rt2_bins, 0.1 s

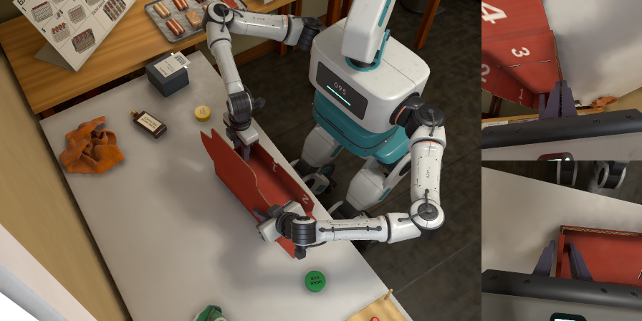R 426 -132 30, 0 -1 -100, 7 100 -1, 30. L 534 86 76, -2 -72 -69, 100 -2 -1, 2. Base. Camera 959 613 1388, -32 -45 -84, -78 62 -3

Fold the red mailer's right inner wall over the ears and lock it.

0 134 128 141 125 128 117 195 128 128 128 128 128 128 255 128 128 128
